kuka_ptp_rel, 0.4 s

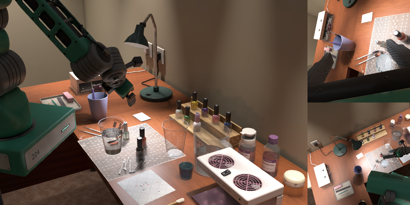R joints -1 -6 36 115 -65 33 -21, 306 271 252, -25 76 -60, 78 -21 -58, 110. Torso joints 542. Camera 766 -790 713, -28 87 -40, 95 30 -1

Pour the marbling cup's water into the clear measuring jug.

PTP_REL {A1 0.83, A2 2.15, A3 6.16, A4 -3.60, A5 3.99, A6 1.65, A7 -29.36}
